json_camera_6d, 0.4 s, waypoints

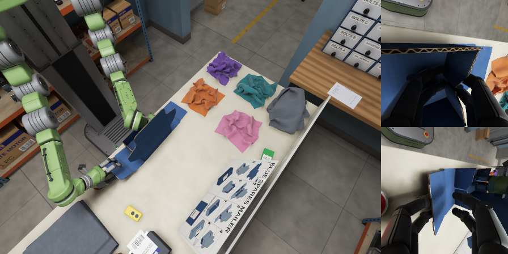R -346 191 978, 45 -19 87, 41 -82 -39, 31, tips 18 -23 147, 18 23 147, -18 23 147, -18 -23 147. L -164 -8 1118, 30 8 95, 53 -84 -9, 0, tips 18 11 148, 18 -5 145, -18 -5 143, -18 11 146. Base. Camera 1806, -2 -45 -89
{"right": {"position": [-0.346, 0.191, 0.978], "rotation": [-0.790, -0.539, 0.293, 0.415, -0.821, -0.391], "gripper": 0.031, "thumb": [0.018, -0.023, 0.147], "index": [0.018, 0.023, 0.147], "middle": [-0.018, 0.023, 0.147], "ring": [-0.018, -0.023, 0.147]}, "left": {"position": [-0.164, -0.008, 1.118], "rotation": [-0.793, -0.535, 0.292, 0.533, -0.841, -0.094], "gripper": 0.000, "thumb": [0.018, 0.011, 0.148], "index": [0.018, -0.005, 0.145], "middle": [-0.018, -0.005, 0.143], "ring": [-0.018, 0.011, 0.146]}, "base": [0.000, 0.000, 0.000]}

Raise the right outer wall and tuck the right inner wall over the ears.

{"right": {"position": [-0.322, 0.136, 0.941], "rotation": [-0.791, -0.538, 0.291, 0.322, -0.771, -0.549], "gripper": 0.030, "thumb": [0.019, -0.022, 0.147], "index": [0.018, 0.023, 0.147], "middle": [-0.018, 0.023, 0.147], "ring": [-0.018, -0.022, 0.146]}, "left": {"position": [-0.167, -0.006, 1.123], "rotation": [-0.793, -0.535, 0.292, 0.505, -0.845, -0.177], "gripper": 0.000, "thumb": [0.019, -0.005, 0.140], "index": [0.018, 0.005, 0.141], "middle": [-0.018, 0.001, 0.141], "ring": [-0.018, -0.004, 0.139]}, "base": [0.000, 0.000, 0.000]}
